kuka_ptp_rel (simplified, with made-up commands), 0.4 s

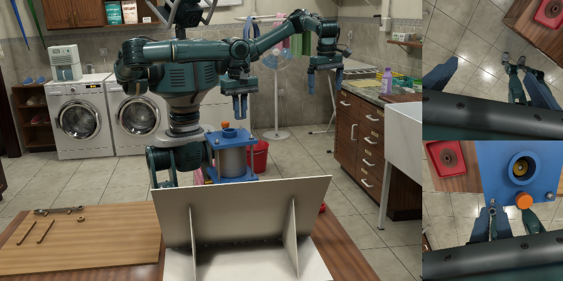R joints 107 8 -96 86 -73 88 -98, 432 37 1139, 0 0 -100, -9 -100 0, 12. L joints -18 116 21 105 115 -85 22, 395 406 1168, 0 0 -100, 0 -100 0, 110. Torso joints 489. Base. Camera 1474 -508 1463, -87 37 -33, 41 91 -6

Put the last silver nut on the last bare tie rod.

R: PTP_REL {A1 -1.68, A2 0.00, A3 -1.14, A4 0.58, A5 -1.59, A6 -1.64, A7 0.33}
R: GRIP(0.0)
